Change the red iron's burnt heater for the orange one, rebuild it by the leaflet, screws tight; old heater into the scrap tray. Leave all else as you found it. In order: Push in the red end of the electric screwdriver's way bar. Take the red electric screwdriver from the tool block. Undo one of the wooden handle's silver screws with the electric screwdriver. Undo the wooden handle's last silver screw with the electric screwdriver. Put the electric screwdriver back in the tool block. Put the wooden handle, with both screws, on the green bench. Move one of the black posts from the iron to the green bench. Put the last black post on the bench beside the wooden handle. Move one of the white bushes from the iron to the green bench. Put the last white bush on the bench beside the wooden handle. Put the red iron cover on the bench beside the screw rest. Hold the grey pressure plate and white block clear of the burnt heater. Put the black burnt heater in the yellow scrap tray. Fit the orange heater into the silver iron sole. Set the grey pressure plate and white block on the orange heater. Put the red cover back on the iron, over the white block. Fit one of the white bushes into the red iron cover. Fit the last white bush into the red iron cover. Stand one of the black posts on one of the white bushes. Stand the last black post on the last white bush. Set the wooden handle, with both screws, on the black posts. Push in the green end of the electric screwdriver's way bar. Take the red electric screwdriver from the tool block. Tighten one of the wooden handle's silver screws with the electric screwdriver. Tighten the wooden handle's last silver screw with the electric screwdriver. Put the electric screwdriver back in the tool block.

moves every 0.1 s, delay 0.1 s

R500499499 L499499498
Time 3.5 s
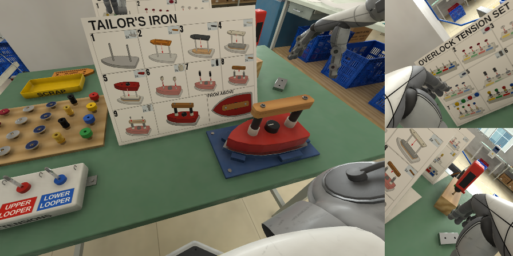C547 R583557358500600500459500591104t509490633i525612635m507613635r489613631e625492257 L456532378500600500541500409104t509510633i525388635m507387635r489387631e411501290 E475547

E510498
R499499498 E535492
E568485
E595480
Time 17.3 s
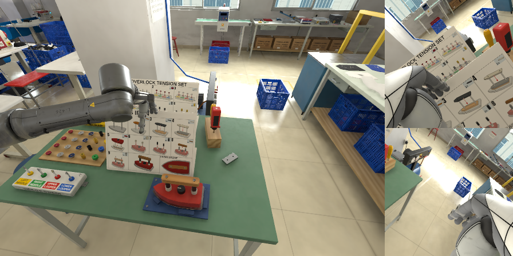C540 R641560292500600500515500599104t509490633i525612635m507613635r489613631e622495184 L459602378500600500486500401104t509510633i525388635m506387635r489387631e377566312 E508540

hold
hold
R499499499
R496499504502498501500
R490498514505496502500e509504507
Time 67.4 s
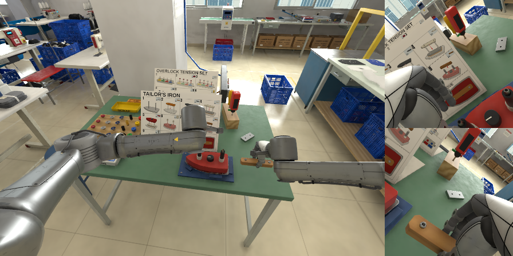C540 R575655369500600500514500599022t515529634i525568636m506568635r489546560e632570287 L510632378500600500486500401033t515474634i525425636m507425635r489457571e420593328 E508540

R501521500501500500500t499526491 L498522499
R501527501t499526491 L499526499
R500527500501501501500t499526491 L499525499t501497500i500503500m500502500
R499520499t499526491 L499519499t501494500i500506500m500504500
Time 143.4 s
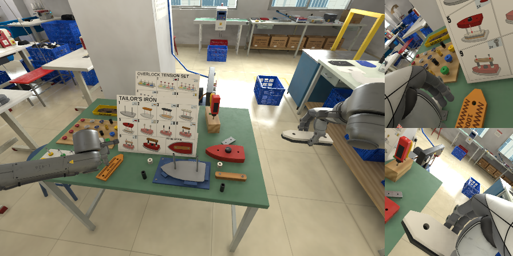C540 R603605356500600500514500599044t514521634i527581635m507581636r489546560e650539257 L401656377499600499540499408053t513484634i526415635m507415635r489457572e360577286 E508540

Rt501531491 L500497498501518499500
Rt501531491 L500497498500519499500
Rt501531491 L499497498500519500500
Rt501531491 L499497499500519500500
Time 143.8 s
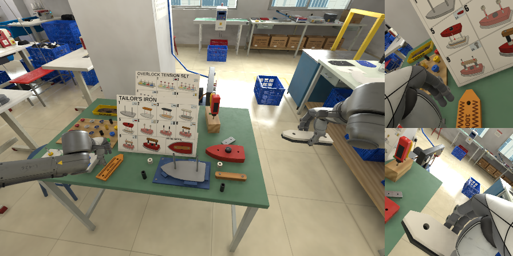C540 R603605356500600500514500599044t514521634i527581635m507581636r489546560e650539257 L401655376499600499516500401053t513484634i526415635m507415635r489457572e358572283 E508540

Rt501531491 L499497499500519499500
Rt501531491 L499497498500518499500
Rt501531491 L500497498501518499500
Rt501531491 L500497499500519499500
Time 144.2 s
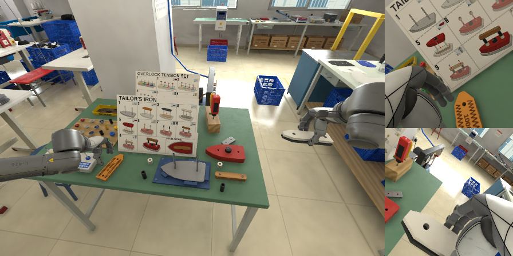C540 R603605356500600500514500599044t514521634i527581635m507581636r489546560e650539257 L401654376499600500488499401053t513484634i526415635m507415635r489457572e356567282 E508540

Rt501531491 L500497499500519499500
Rt501531491 L500496499500518500500
Rt501531491 L500496498500518500500
Rt501531491 L500496498500519500500e507476517
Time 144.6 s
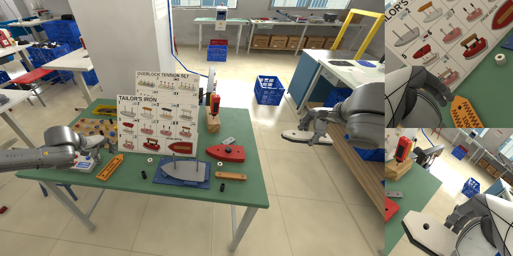C540 R603605356500600500514500599044t514521634i527581635m507581636r489546560e650539257 L402654376499600500460500408053t513484634i526415635m507415635r489457572e356561283 E508540

Rt501531491e499500503 L499497498500519500500e510474520
Rt501531491 L499497499500519500500
Rt501531491 L500497498500518500500
Rt501531491 L502496498499519500500
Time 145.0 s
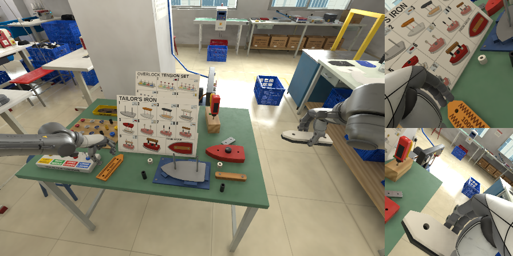C540 R603605356500600500514500599044t514521634i527581635m507581636r489546560e650540257 L401653376500600501434501425053t513484634i526415635m507415635r489457572e360550291 E508540

Rt501531491 L502497497499520500500
Rt501531491 L502496497499520500500
Rt501531491 L501496497499519500500
Rt501531491 L501497498499519500500
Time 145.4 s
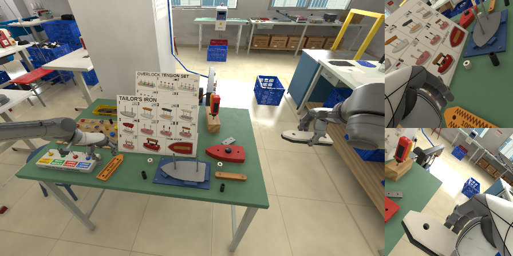C540 R603605356500600500514500599044t514521634i527581635m507581636r489546560e650540257 L401652376500600501417500444053t513484634i526415635m507415635r489457572e361554292 E508540

Rt501531491 L500498498499519500500
Rt501531491 L501498498499519500500
Rt501531491 L500497498499519500500
Rt501531491 L500497498499519500500
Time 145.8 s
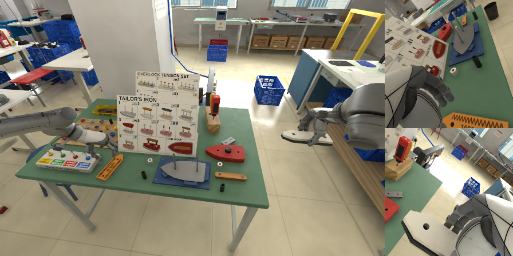C540 R603605356500600500514500599044t514521634i527581635m507581636r489546560e650540257 L401651376500600500404500473053t513484634i526415635m507415635r489457572e363560296 E508540

Rt501531491 L500497498500519500500
Rt501531491 L500497498500519500500
Rt501531491 L500497498499519500500e514508518
Rt501531491 L500497499499519500500
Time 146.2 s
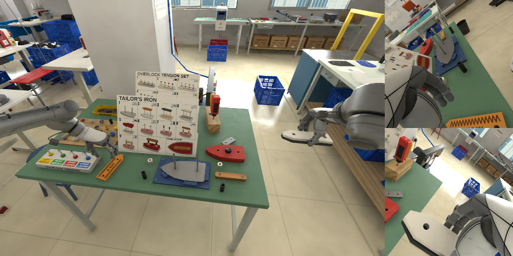C540 R603605356500600500514500599044t514521634i527581635m507581636r489546560e650540257 L401650375501600500400501502053t513484634i526415635m507415635r489457572e367564301 E508540

Rt501531491 L501497499500518501500
Rt501531491 L501497498500517501500
Rt501531491 L500498498500515500500
Rt501531491 L500498499500511500500
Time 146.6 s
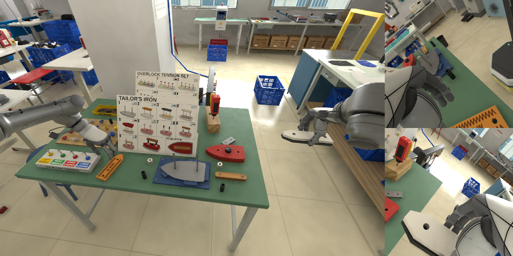C540 R603605356500600500514500599044t514521634i527581635m507581636r489546560e650539257 L402649375501600500403500525053t513484634i526415635m507415635r489457572e370565305 E508540

Rt501531491 L500498499500507501500
Rt501531491
Rt501531491 L500499498499501500500
Rt501531491
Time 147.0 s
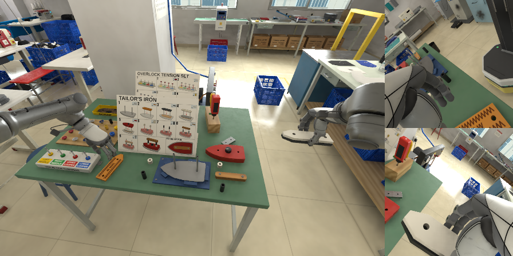C540 R603605356500600500514500599044t514521634i527581635m507581636r489546560e650539257 L402649375500600500406500534053t513484634i526415635m507415635r489457572e373566307 E508540

Rt501531491
Rt501531491 L500501499
Rt501531491 L500510498
Rt501531491 L499519498
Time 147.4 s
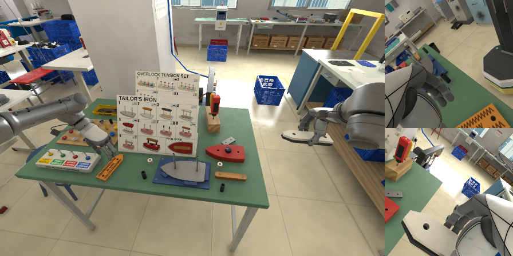C540 R603605356500600500514500599044t514521634i527581635m507581636r489546560e650539257 L402650376501600500406501534053t513484634i526415635m507415635r489457572e373567308 E508540

Rt501531491 L499528499e512517508
Rt501531491 L500533499501501500500e515519511
Rt501531491 L500531498
Rt501531491 L499525498t501497500i500502500m500502500
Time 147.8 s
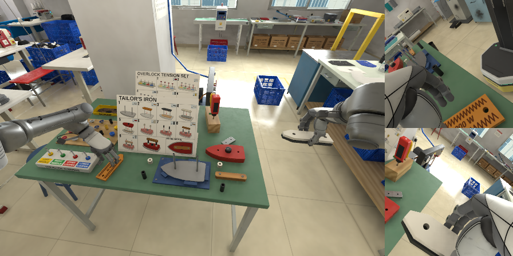C540 R603605356500600500514500599044t514521634i527581635m507581636r489546560e650539257 L401664375501600500406501534053t513484634i526415635m507415635r489457572e378575310 E508540

Rt501531491 L500518498t501494500i500505500m500505500
Rt501531491 L501512498i500505500m500505500
Rt501531491 L500505498t501496500i500505500m500505500
Rt501531491 Lt501496500i500501500m500501500
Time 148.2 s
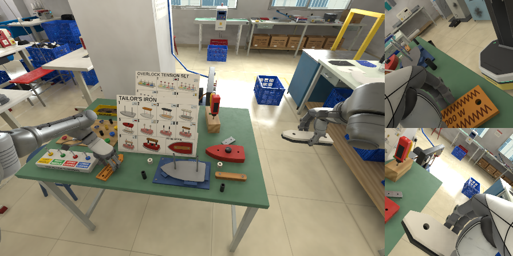C540 R603605356500600500514500599044t514521634i527581635m507581636r489546560e650539257 L401670375501600500406501534044t514479634i526419635m507419635r489457572e380579311 E508540

Rt501531491 Li500499500
Rt501531491 Lt501495500
Rt501531491 Lt501495500
Rt501531491 Lt501495500
Rt501531491 Lt501494500
Rt501531491 Lm500501500
Rt501531491 Lt501494500
Rt501531491 Lt501493500
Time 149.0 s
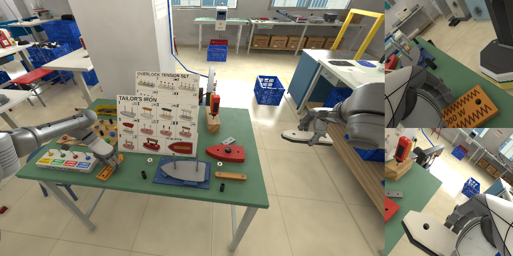C540 R603605356500600500514500599044t514521634i527581635m507581636r489546560e649540257 L401670376500600501406500534042t514477635i526418635m507418636r489457572e380579311 E508540

Rt501531491
Rt501531491 Lt501492499
Rt501531491 Lt501492499
Rt501531491 Lt501496499
Rt501531491 Lt502484496i499506499m499507498r500500498
Rt501531491 Lt503472492i499512498m499512497r500500497
Rt501531491 Lt504465488i499515497m499516495r500500497
Rt501531491 Lt504465488r500500497
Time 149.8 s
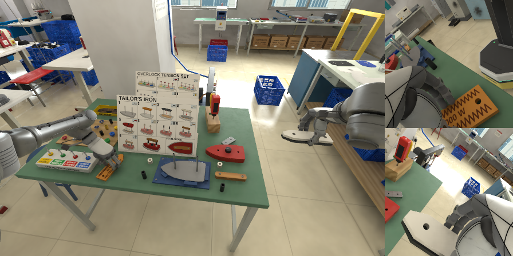C540 R603605356500600500514500599044t514521634i527581635m507581636r489546560e650540257 L401670376500600501406500534038t514475635i525421635m507419635r489457569e380579311 E508540

Rt501531491 Lt504465488r500500497
Rt501531491 Lt504465488r500500497
Rt501531491 Lt504465488r500500497
Rt501531491 Lt504465488r500499497
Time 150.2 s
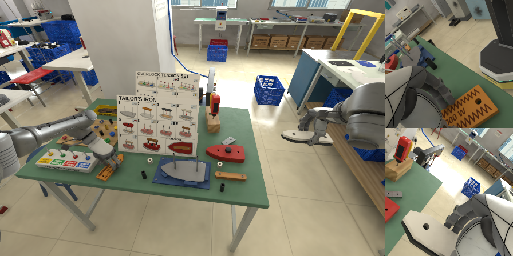C540 R603605356500600500514500599044t514521634i527581635m507581636r489546560e650540257 L401670376500600501406500534038t514475635i525422635m507419635r489457565e380579311 E508540

Rt501531491 Lt504465487r500499497
Rt501531491 L501499498t504465487
Rt501531491 L501496498t504465488r500499498
Rt501531491 L501493498t504466488
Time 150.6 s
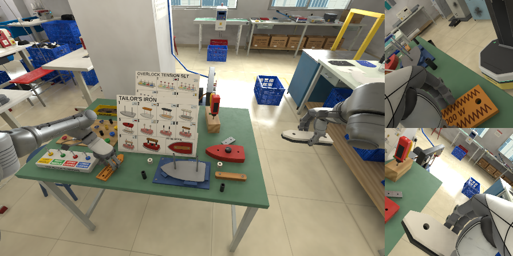C540 R603605356500600500514500599044t514521634i527581635m507581636r489546560e650539257 L401669375501600500406500534038t515474635i526421635m507418635r489455562e380579311 E508540

Rt501531491 L500491498t504466488r500499499
Rt501531491 Lt504466488r499498499
Rt501531491 Lt504466488
Rt501531491 Lt504466488
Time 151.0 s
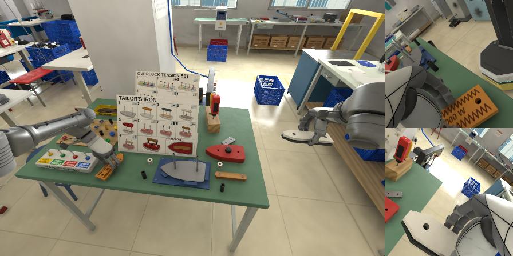C540 R603605356500600500514500599044t514521634i527581635m507581636r489546560e650539257 L401668375501600500406500534038t515474635i526421635m507418636r489454560e379577310 E508540

Rt501531491 L500498499t504466488
Rt501531491 Lt504466488
Rt501531491 Lt504466488
Rt501531491 L502492498t504466488
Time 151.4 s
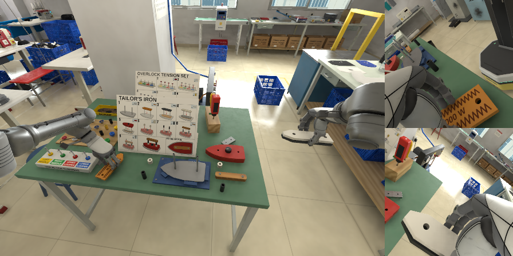C540 R603605356500600500514500599044t514521634i527581635m507581636r489546560e650539257 L401668375501600500406501534038t515474635i526421635m507418636r488453560e379577310 E508540

Rt501531491 L504484498t504466488
Rt501531491 L510479498500495500500t504466488
Rt501531491 L518479498500489500500t504466488e490484495
Rt501531491 L524480498500485500500t504466488
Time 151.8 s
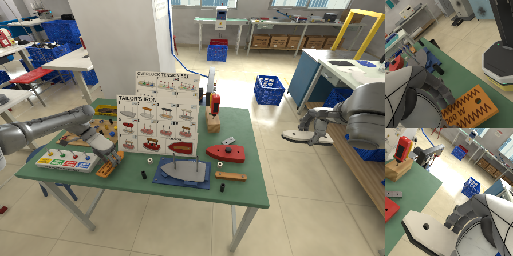C540 R603605356500600500514500599044t514521634i527581635m507581636r489546560e650539257 L404662375500600500404500529038t515474635i526421635m507418636r488453560e376574309 E508540

Rt501531491 L528481498500484500500t504466488
Rt501531491 L529482498500483499500t504466488
Rt501531491 L529482498500483499500t504466488
Rt501531491 L529482498501483499500t504466488
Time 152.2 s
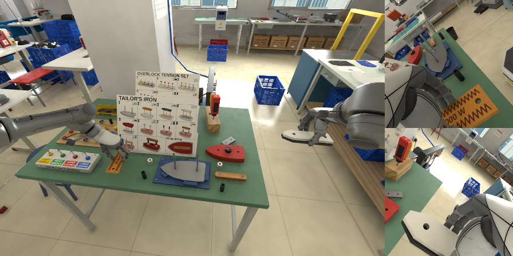C540 R603605356500600500514500599044t514521634i527581635m507581636r489546560e650539257 L416654375500600500400500505038t515474635i526421635m507418636r488453560e371567305 E508540

Rt501531491 L530483498501484499500t504466488e496484497
Rt501531491 L530482498500484499500t504466488e498483499
Rt501531491 L529482498500483500500t504466488e499484500
Rt501531491 L529483498501483500500t504466488e501486502
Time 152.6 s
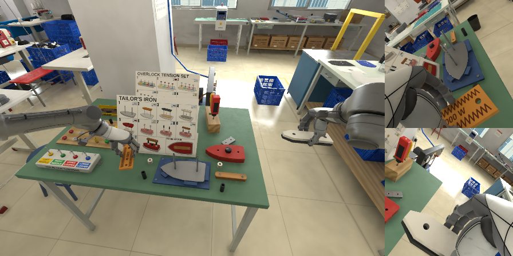C540 R603605356500600500514500599044t514521634i527581635m507581636r489546560e650540257 L430647375499600500403499477038t515474635i526421635m507418636r488453560e368558302 E508540

Rt501531491 L529483498501484500500t504466488e503485505
Rt501531491 L529482498501484499500t504466488
Rt501531491 L529482498501484499500t504466488
Rt501531491 L529483498500484499500t504466488
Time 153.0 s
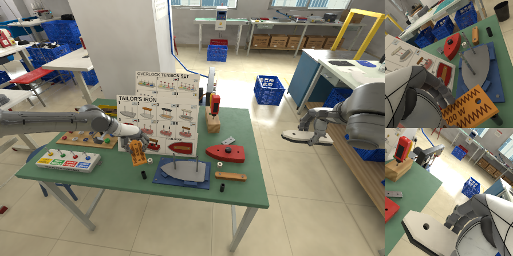C540 R603605356500600500514500599044t514521634i527581635m507581636r489546560e650540257 L443639375499600500411500455038t515474635i526421635m507418636r488453560e369551303 E508540

Rt501531491 L530483498500483500500t504466488
Rt501531491 L529483498501483500500t504466488
Rt501531491 L529483498501483499500t504466488
Rt501531491 L529482498501483499500t504466488
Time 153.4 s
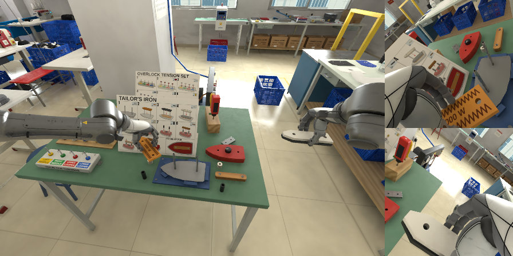C540 R603605356500600500514500599044t514521634i527581635m507581636r489546560e649539257 L456632374499600500425500434038t515474635i526421635m507418636r488453560e370554306 E508540

Rt501531491 L529483498501484499500t504466488
Rt501531491 L529485498501484499500t504466488
Rt501531491 L530487498500483500500t504466488
Rt501531491 L531490499500483500500t504466488
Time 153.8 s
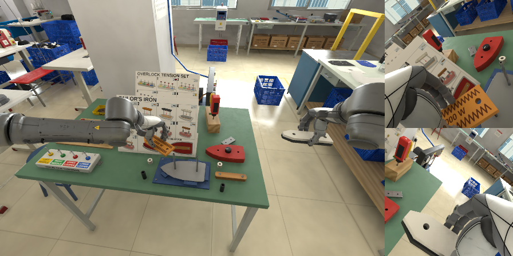C540 R603605356500600500514500599044t514521634i527581635m507581636r489546560e650539257 L468626374500600500444500417038t515474635i526421635m507418636r488453560e376560312 E508540

Rt501531491 L531494498500484500500t504466488
Rt501531491 L532498498500484500500t504466488e530513524
Rt501531491 L532500498501484500500t504466488
Rt501531491 L531501498501484500500t504466488
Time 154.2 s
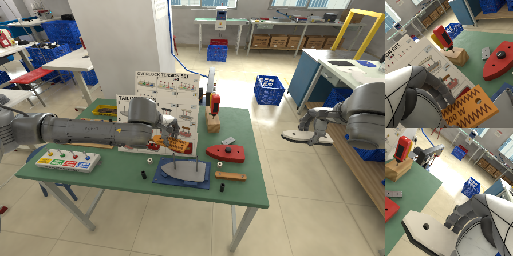C540 R603605356500600500514500599044t514521634i527581635m507581636r489546560e649539257 L482625374500600500466500406038t515474635i526421635m507418636r488453560e388566321 E508540

Rt501531491 L530502498500485500500t504466488
Rt501531491 L525503498500488501500t504466488
Rt501531491 L518501498500491501500t504466488
Rt501531491 L510500498501495500500t504466488
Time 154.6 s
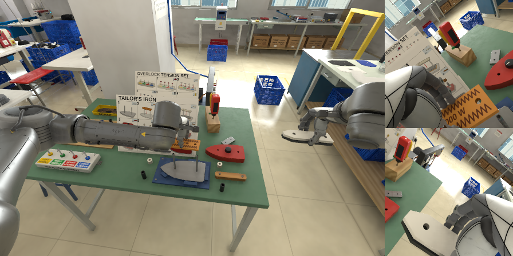C540 R603605356500600500514500599044t514521634i527581635m507581636r489546560e649539257 L493626373500600500485500401038t515474635i526421635m507418636r488453560e401571328 E508540

Rt501531491 Lt504466488
Rt501531491 Lt504466488
Rt501531491 L498498498500500500500t504466488
Rt501531491 Lt504466488
